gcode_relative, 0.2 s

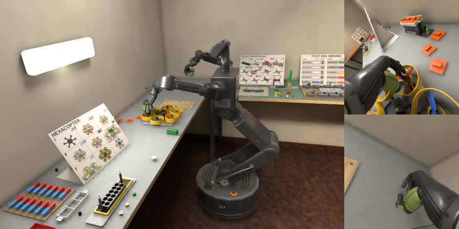R 400 -395 1008, 1 0 -100, 94 -34 1, 11, tips 17 29 106, 18 65 108, 6 44 74, -10 40 66, -21 39 59. L 558 197 885, 2 6 -100, -32 -94 -6, 16, tips 15 -32 124, 24 -63 125, 6 -62 125, -10 -39 64, -21 -38 58. Base. Camera -224 1730 1590, 33 -86 -39, -94 -33 -8

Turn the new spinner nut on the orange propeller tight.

T1 G91 G1 X-0.3 Y0.5 Z0.3 A0.0 B0.0 C0.0 S10.5
T2 G91 G1 X-0.1 Y0.4 Z-0.3 A-0.3 B-0.3 C1.0 S16.3
T2 M100 (ring) 0.1 -0.9 0.4
